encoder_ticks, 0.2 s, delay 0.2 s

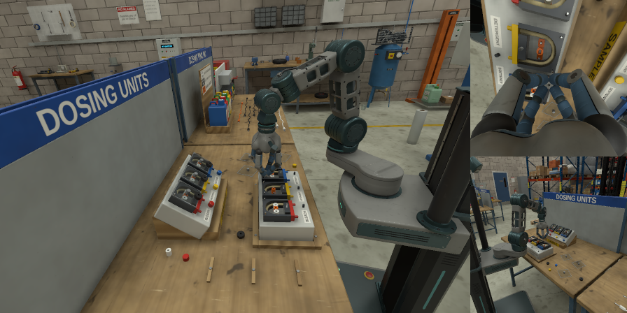R joints 47 -79 4 117 1 59 53, 447 51 152, 1 0 -100, 93 -36 1, 11, tips 0 -13 157, 14 0 157, 0 16 157, -16 0 157. Torso joints 580. Base. Camera 318 803 612, 27 -84 -46, -96 -28 -5
2579,1145,2099,3374,2057,2714,2650,11,0,-13,157,14,0,157,0,16,157,-16,0,157,580,0,0,2048

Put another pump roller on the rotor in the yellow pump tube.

2558,1091,2081,3449,2051,2662,2810,0,0,-5,153,2,0,151,0,4,151,-4,0,151,580,0,0,2048
